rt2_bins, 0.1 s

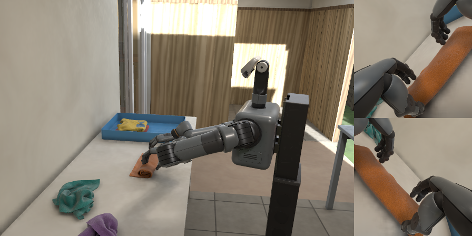R 620 -154 855, 35 9 -93, 80 49 35, 57, tips 17 10 123, 27 84 124, 6 84 124, -16 84 121. L 575 12 855, 35 10 -93, -94 3 -35, 55, tips 17 -11 123, 27 -82 125, 6 -83 125, -16 -83 121. Base. Camera -96 1387 1605, 34 -89 -30, -93 -37 3

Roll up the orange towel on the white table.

0 128 128 124 128 128 128 102 128 128 128 128 127 128 128 128 128 128 128 128 128 128 124 128 128 128 105 128 128 128 128 128 128 128 128 128 128 128 128 128 128 128
